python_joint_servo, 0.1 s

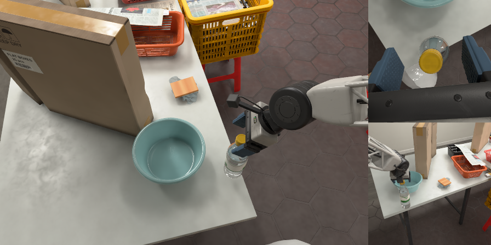R joints 2 2 38 89 31 25 130, 896 5 973, 49 20 -85, 37 -93 0, 79. Camera 831 368 1597, 30 -45 -84, -87 -49 -4
arm.servo_j([0.041, 0.034, 0.670, 1.546, 0.547, 0.429, 2.269])
arm.gripper.move(0.079)

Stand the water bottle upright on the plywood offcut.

arm.servo_j([0.041, 0.044, 0.696, 1.542, 0.586, 0.402, 2.225])
